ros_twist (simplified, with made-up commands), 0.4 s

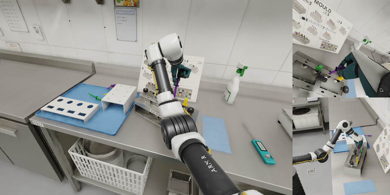R 583 -481 1127, 0 -1 -100, 32 -95 1, 0, tips 16 38 125, 16 56 126, 6 44 65, -10 42 57, -22 41 52. Base. Head -28 31. Camera 98 -47 1446, 73 -40 -55, -47 -88 2

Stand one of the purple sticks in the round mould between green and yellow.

twist: {linear: {x: -0.009, y: -0.006, z: -0.034}, angular: {x: 0.00, y: 0.00, z: 0.00}}
gripper: {position: 0.000}
thumb: {thumb_x: 0.000, thumb_y: 0.000, thumb_z: 0.000}
index: {index_x: 0.000, index_y: 0.000, index_z: 0.000}
middle: {middle_x: 0.000, middle_y: 0.000, middle_z: 0.000}
ring: {ring_x: 0.000, ring_y: 0.000, ring_z: 0.000}
little: {little_x: 0.000, little_y: 0.000, little_z: 0.000}
cmd_vel: {linear: {x: 0.000, y: 0.000}, angular: {z: 0.000}}
head: {pan: 0.00, tilt: 0.00}
